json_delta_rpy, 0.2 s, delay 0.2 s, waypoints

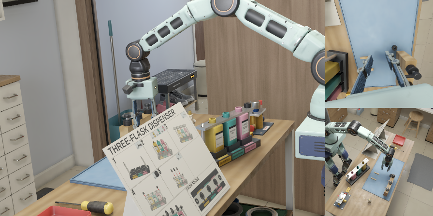R 658 -5 116, -1 -1 -100, 98 18 -1, 46. Base. Camera -252 1525 694, 46 -84 -27, -88 -46 -8

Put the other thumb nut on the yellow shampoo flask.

{"arm": {"position": {"x": 63.1, "y": 8.9, "z": -28.0}, "rotation": {"roll": 0.2, "pitch": -0.5, "yaw": 14.1}}, "base": {"forward": -0.1, "left": 0.3, "turn_left": 0.0}}
